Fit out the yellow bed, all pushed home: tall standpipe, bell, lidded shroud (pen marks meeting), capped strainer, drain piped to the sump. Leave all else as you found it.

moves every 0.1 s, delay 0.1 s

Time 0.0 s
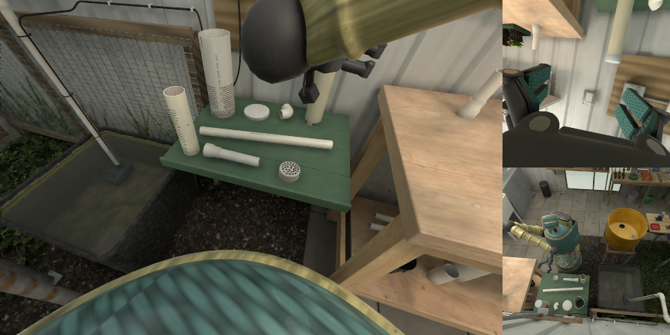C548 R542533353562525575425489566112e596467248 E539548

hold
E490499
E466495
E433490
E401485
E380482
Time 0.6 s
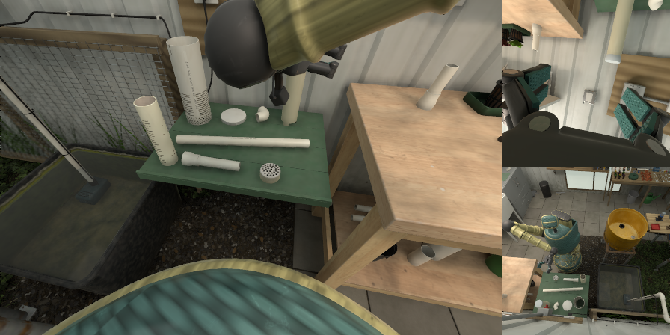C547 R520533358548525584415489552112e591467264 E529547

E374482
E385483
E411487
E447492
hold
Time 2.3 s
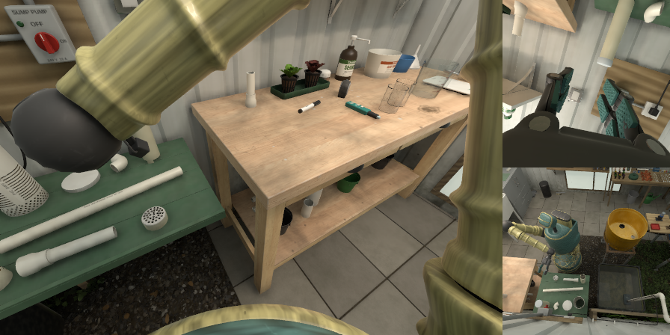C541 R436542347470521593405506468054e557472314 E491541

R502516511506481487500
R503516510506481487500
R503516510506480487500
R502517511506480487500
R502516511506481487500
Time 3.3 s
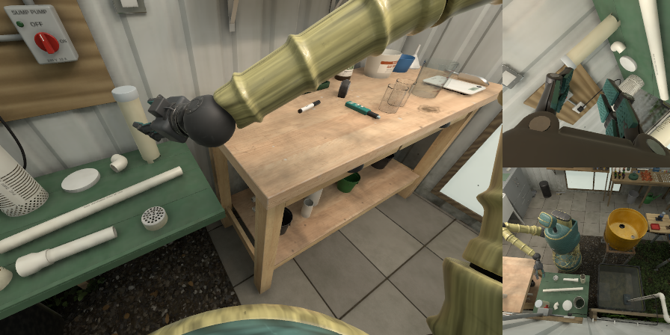C541 R438559358424529558463554425054e588486323 E491541

R503516510506481488500
R503516511505482488500
R503516510505484489500
R502511507504488492500
R502507505502492494500
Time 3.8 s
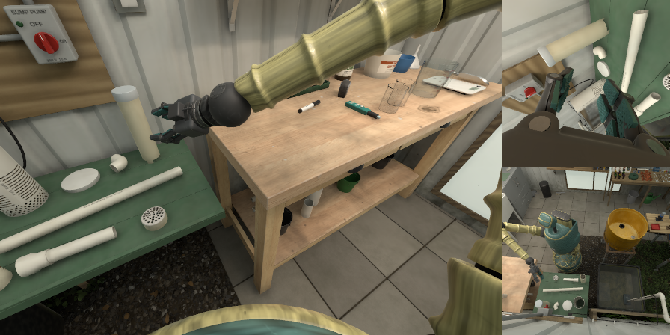C541 R440568364416542535503567426054e593487323 E491541

R501503502
hold
R499500500500500500500
hold
hold
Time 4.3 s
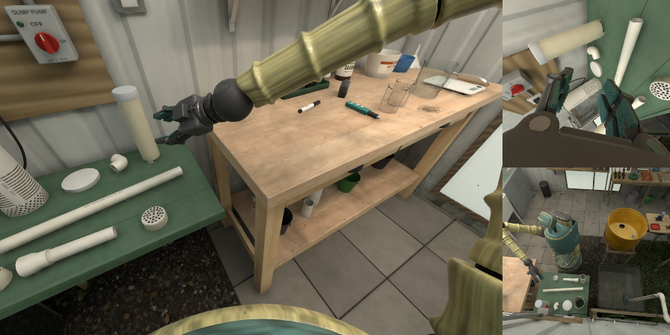C541 R441570366416546529513568428054e592486323 E491541

R500497500
R500493500e499492499
R500488500e499487500
R499484499e500483501
R500480499e500480500
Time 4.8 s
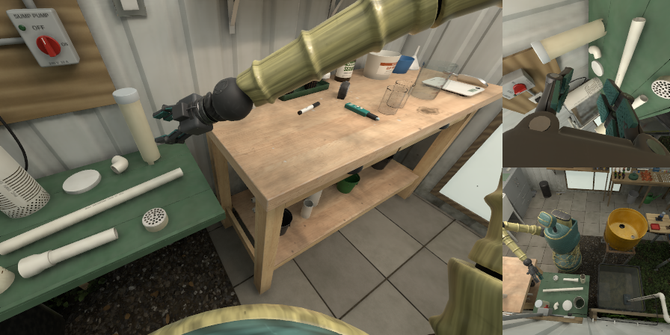C541 R441570366416546529512568428054e592486322 E491541

R500476500e500476498
R500474500e500475497
R499476500e500477498
R500478500e500479499
R500480500e500480500
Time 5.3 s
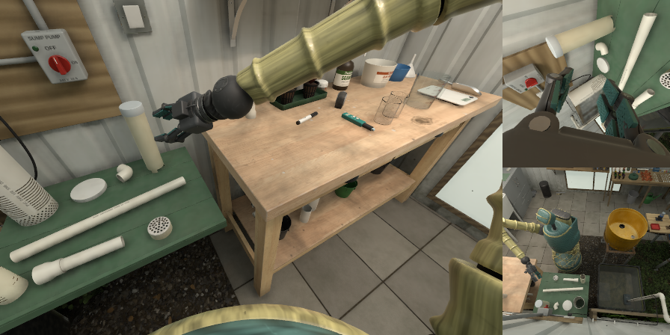C541 R441569366416546529512568428054e592485321 E491541

R500479500e500479500
R499479499e500479500
R499480499e500480500
R500481500e500481501
R500480500e500479500
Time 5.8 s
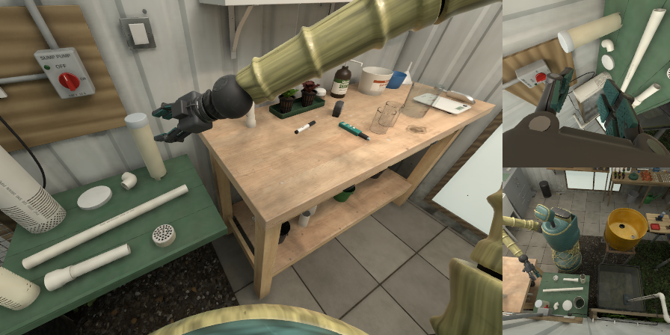C541 R441568366416546529513568428054e591485321 E491541

R500478500e500479499
R499480499e500480500
R500481500e500481501
R500481500e500481501
R500479500e500480500
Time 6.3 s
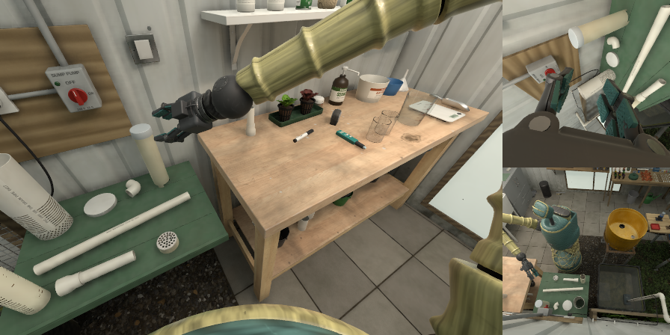C541 R441569366416546529513568428054e591485321 E491541

R499479500e500480500
R499480500e500480500
R500481500e500480500
R500480499e500480500
R500480499e500480500
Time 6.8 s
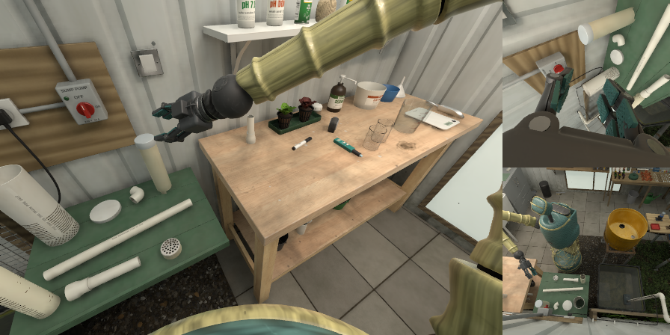C541 R441568366416546529512568428054e591484321 E491541

R500481500e500481501
R499482500e500481502
R499483500e500482503
R500487500e500486504
R500492500e500492502
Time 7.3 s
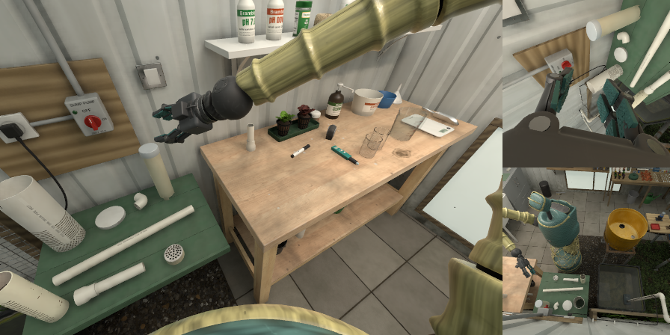C541 R441569366416546529513568428054e591486322 E491541

hold
hold
B499500500
B490500500
B476500501
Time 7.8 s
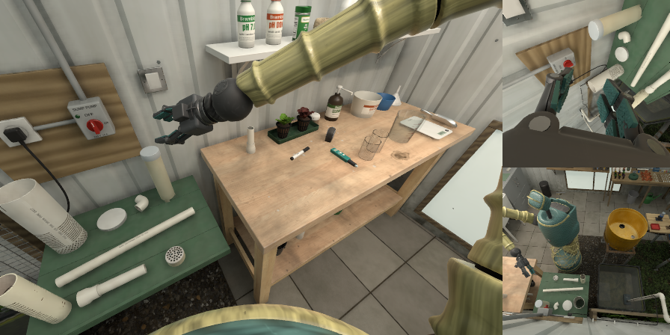C541 R441570366416546529512568428054e591486322 E491541

B462500502
B452500502
B446500502
B446500502
B451500502
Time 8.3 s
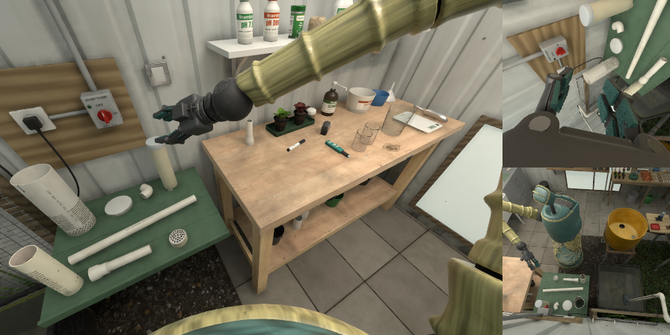C541 R441570366416546529513568428054e592486322 E491541

B461500501
B476500501
B488500497
hold
B498500499
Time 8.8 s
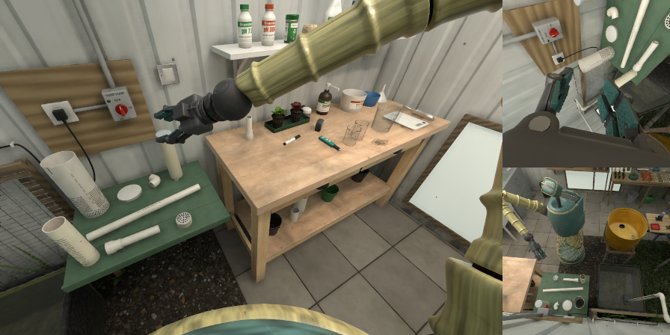C540 R440568371416545530512570430054e590490336 E491541

B499500501
B498500501
B496500500
B495500500
B494500500
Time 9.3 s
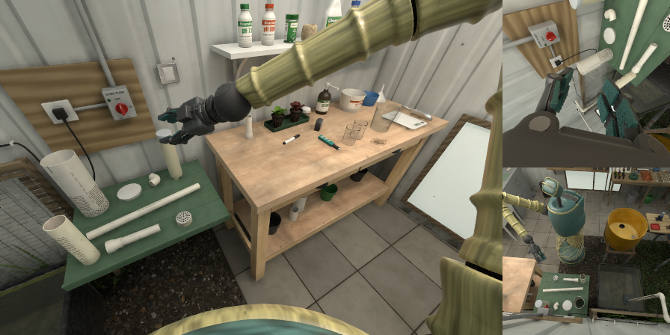C540 R441572374416547529513568428054e592493337 E491541

B494500501
B494500501
B493500501
B492500501
B492500502
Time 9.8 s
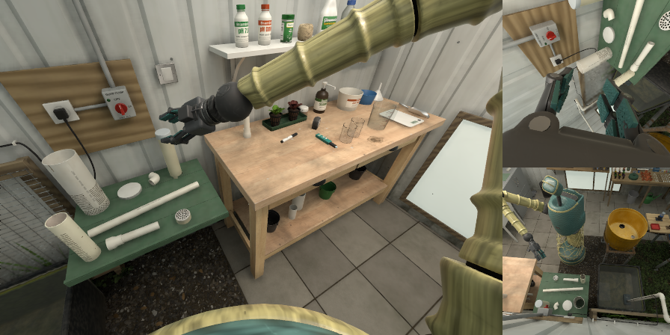C540 R440571375416546529512569428054e589493337 E491541

B492500502
B492500502
B492500502
B491500501
B489500499
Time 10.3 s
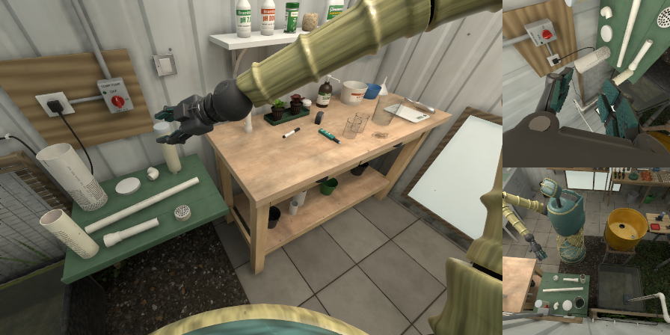C542 R441572367416546529512567427054e591487322 E491541

B488500499
B488500500
B488500500
B488500500
B489500500
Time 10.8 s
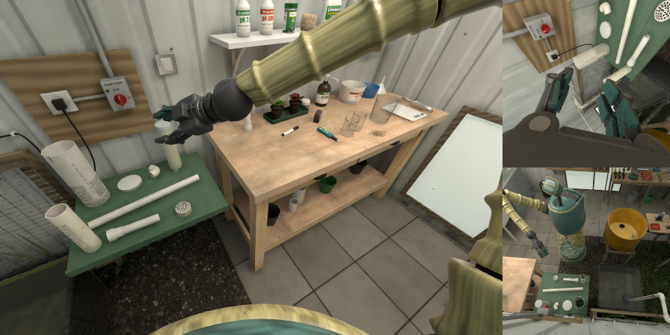C541 R441570365416546529512568428054e591486321 E491541

B490500500
B491500500
B491500500
B492500500
B492500500
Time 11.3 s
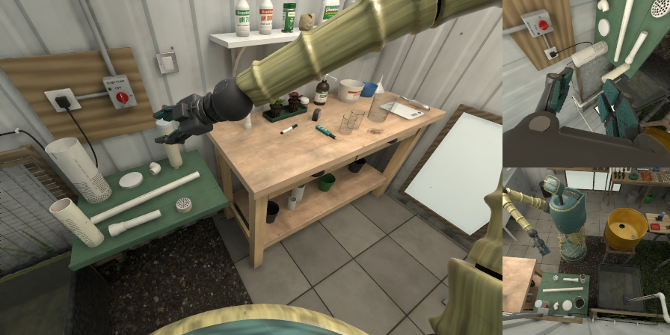C541 R441570366416546529512568428054e591486322 E491541

B493500500
B494500500
B495500500
B495500501
B496500501
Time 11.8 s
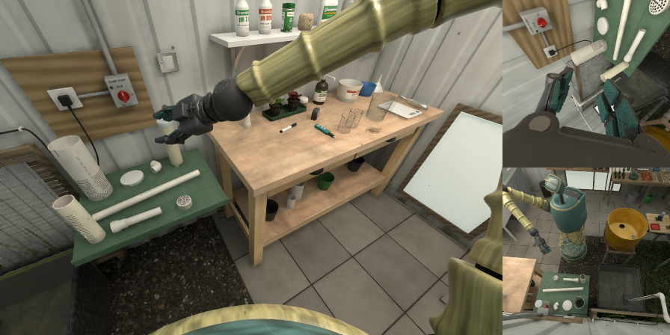C541 R441570366416546529512568428054e591486322 E491541

B497500500
hold
hold
hold
hold
hold
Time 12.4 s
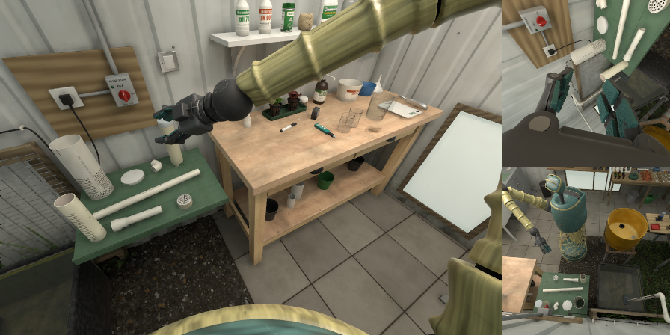C541 R441570366416546529512568428054e591486322 E491541

hold
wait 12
R497504502500503501500
R494508505499506502500
R489515509497511504500
R485521512497517507500
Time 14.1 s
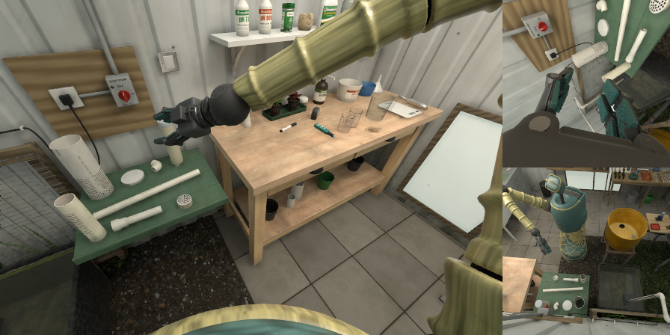C541 R439572367417545534506568427054e590487324 E491541

R482526515497521508500
R481527516496522509500
R482527515496523509500
R484525514496524509500e454520525
R484523513496524509500e451519521
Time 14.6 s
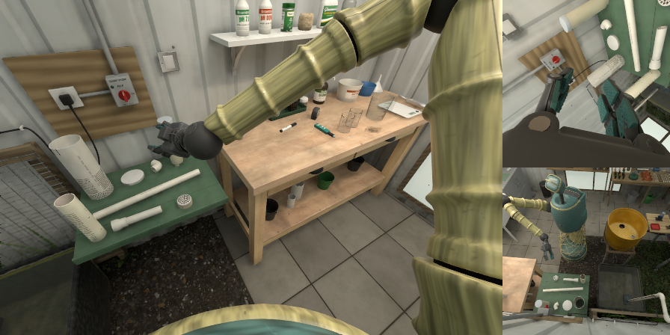C541 R430586375430536562467559427054e573499339 E491541

R484523513496523509500e450521519
R485523513496523509500e451523517
R486522513496524509500
R486522512496524509500
R485521511496524509500
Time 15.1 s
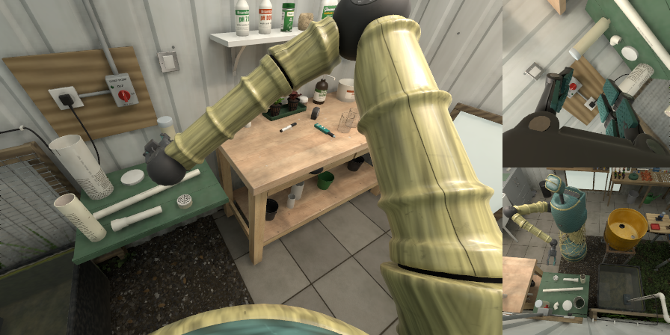C541 R422598382454533582432546443054e547510349 E491541

R486522511496524509500
R486521511496523509500
R486521511496523509500
R486521511496524509500
R486522511496524509500
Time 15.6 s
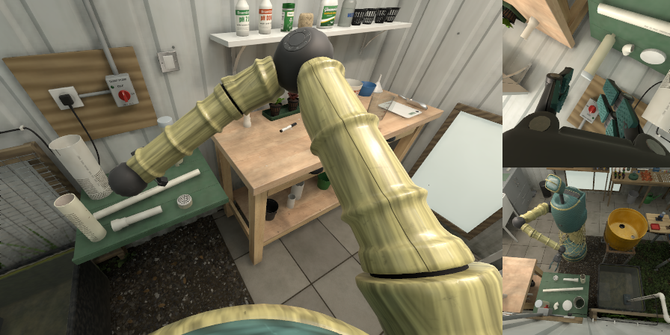C541 R414611389491536593406527480054e524527355 E491541

R486522511496523509500
R486522511496523509500
R485523511496523509500
R484525509496522509500
R483526508495522509500
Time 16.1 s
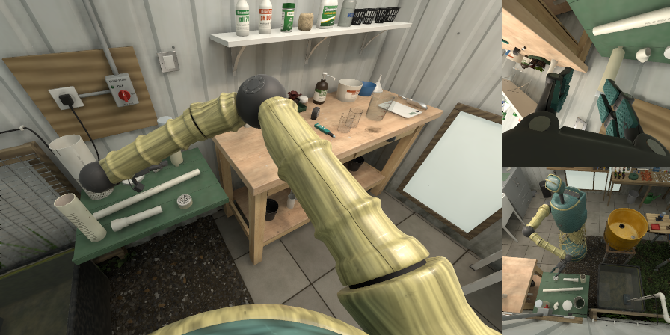C541 R406623396524546586403510522054e505548355 E491541

R482527505495521510500
R481529502495521511500
R480532498495520513500
R478534493494519514500
R477536487494518515500
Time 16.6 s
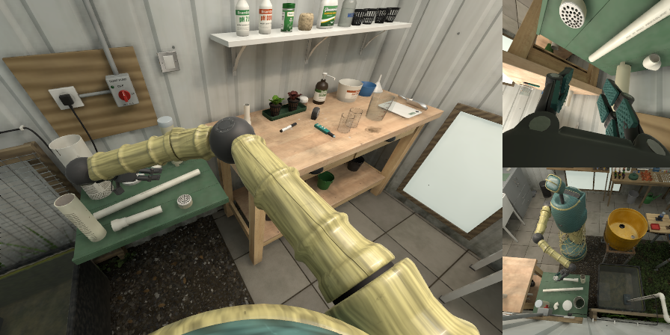C541 R396640397545562565420496559054e488570351 E491541

R476538480494517516500
R476539471493515517500
R477538466493513518500
R480533466494510517500
R484526470496507514500
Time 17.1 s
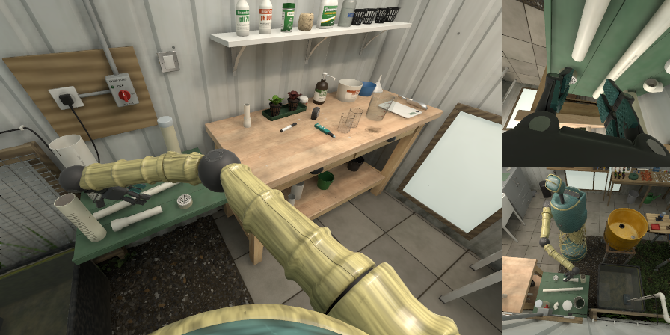C541 R383661383539582542444485582054e479590344 E491541

R490517478497504510500
R494510486498502506500
R498504494499501503500
R499502498
hold
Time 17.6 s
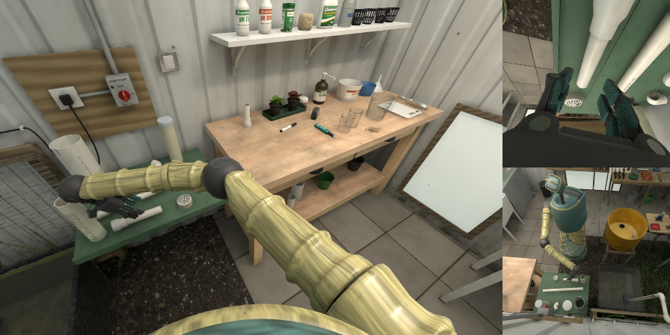C541 R379668374530588537452481585054e480597345 E491541

hold
R503505503
R505511506
R506518508
R505522508
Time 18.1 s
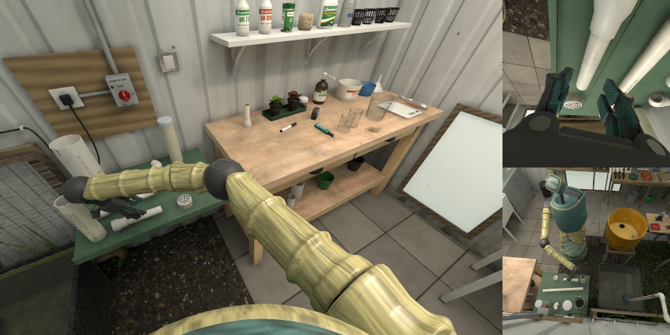C541 R380670375530588536452481585054e481598345 E491541

R502523507
R500522505
R499518502
R498513502
R499507501
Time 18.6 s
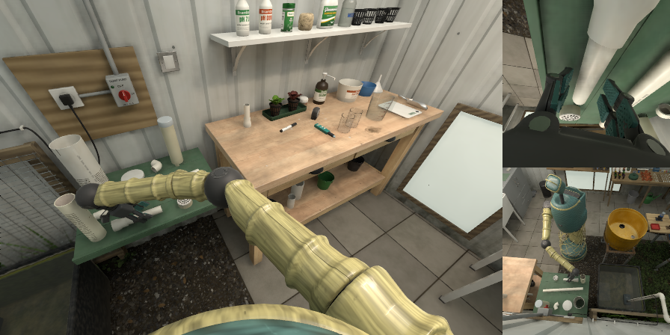C541 R381682379530588536452481586054e481604343 E491541

hold
hold
hold
R499500500500500500467
hold
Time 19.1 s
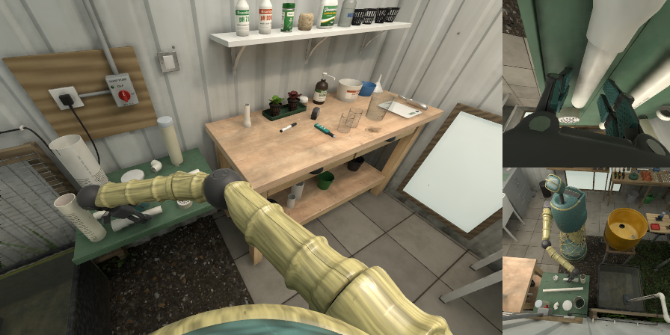C541 R381684379530588536452481585054e480605342 E491541

hold
hold
hold
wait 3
R501492501
R503483502
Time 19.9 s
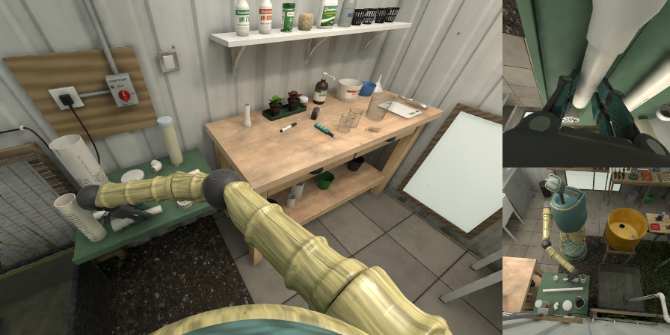C541 R381684379530588536452481585031e480606342 E491541

R506471505501497499500
R510460507502493496500
R515451508504488493500
R518447507505483490500
R521448507504480488500
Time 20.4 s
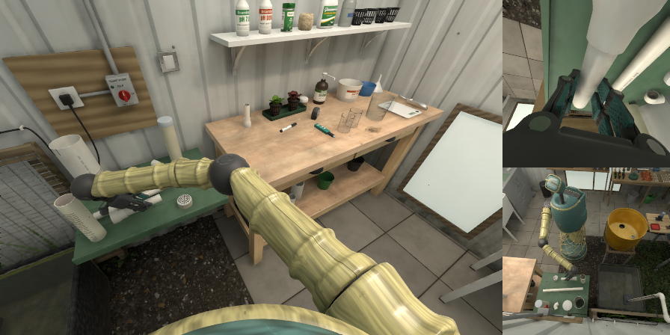C541 R384669381530586541444481581031e486594348 E491541

R523450506503480487500
R524454507502480486500
R524457506501480485500
R525461505500480484500
R525464505499480484500
